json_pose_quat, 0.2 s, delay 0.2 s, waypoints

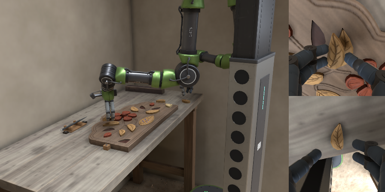R 338 -195 61, 0 0 -100, 4 -100 0, 49, tips 0 -34 145, 12 33 147, -12 33 146. L 418 390 69, 0 0 -100, 81 -59 0, 23, tips 0 20 144, 12 -21 146, -12 -21 146. Base. Camera -540 1275 560, 61 -74 -29, -78 -63 -3
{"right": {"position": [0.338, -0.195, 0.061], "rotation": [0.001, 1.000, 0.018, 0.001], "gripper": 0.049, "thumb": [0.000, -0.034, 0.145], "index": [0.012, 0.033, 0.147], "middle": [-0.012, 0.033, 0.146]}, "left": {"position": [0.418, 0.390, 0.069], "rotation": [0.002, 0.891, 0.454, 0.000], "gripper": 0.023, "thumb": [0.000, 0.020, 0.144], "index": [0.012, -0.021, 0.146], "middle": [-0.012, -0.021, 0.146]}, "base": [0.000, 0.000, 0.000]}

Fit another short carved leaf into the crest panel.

{"right": {"position": [0.338, -0.196, 0.060], "rotation": [0.004, 1.000, 0.022, 0.001], "gripper": 0.050, "thumb": [0.000, -0.035, 0.145]}, "left": {"position": [0.393, 0.422, 0.058], "rotation": [-0.003, 0.880, 0.474, -0.001], "gripper": 0.009, "thumb": [0.000, 0.013, 0.142], "index": [0.012, -0.016, 0.144], "middle": [-0.012, -0.014, 0.144]}, "base": [0.001, 0.000, 0.000]}
